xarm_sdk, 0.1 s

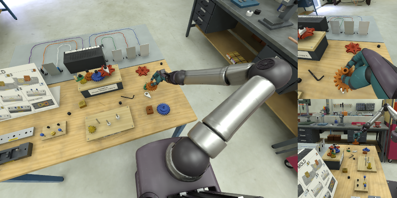R 560 24 150, 2 61 -79, 100 -3 0, 4, tips 15 34 124, 16 61 125, 7 45 63, -10 42 56, -22 42 51. Base. Camera 11 141 837, 53 -9 -85, -17 -99 0
arm.set_servo_cartesian([560.3, 24.0, 150.0, -179.9, -37.6, 88.2])
arm.set_gripper_position(38)
arm.move_thumb(15.0, 33.5, 124.1)
arm.move_index(15.8, 61.1, 125.3)
arm.move_middle(6.8, 44.6, 63.1)
arm.move_ring(-10.3, 42.1, 56.1)
arm.move_little(-21.9, 41.7, 51.4)
base.move(0.0, 0.0, 0.0)

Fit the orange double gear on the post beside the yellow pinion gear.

arm.set_servo_cartesian([534.7, 79.9, 150.5, -179.9, -38.2, 92.2])
arm.set_gripper_position(0)
arm.move_thumb(16.1, 45.4, 120.6)
arm.move_index(17.5, 49.3, 121.6)
arm.move_middle(6.8, 44.6, 63.0)
arm.move_ring(-10.7, 42.4, 55.7)
arm.move_little(-21.2, 40.8, 52.2)
base.move(0.0, -0.1, 0.0)
